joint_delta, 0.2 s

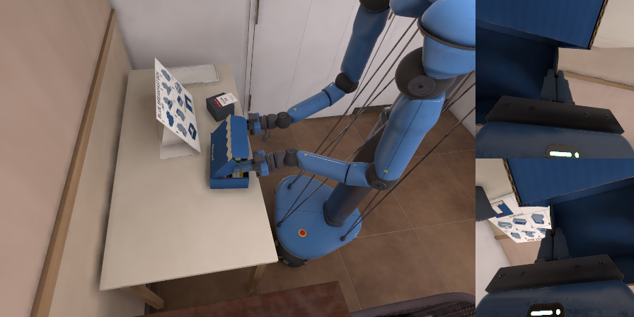R joints -29 -12 87 -95 -23 103, 526 -70 137, 98 9 -20, -8 100 3, 6. L joints -27 -17 92 -91 -37 103, 493 155 137, 96 19 -20, -20 98 -4, 6. Torso joints 776. Base. Camera 463 743 1002, 3 -59 -80, -100 -8 3

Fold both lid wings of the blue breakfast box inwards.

R496506453336476668494 L487510449395467612494 B500500500
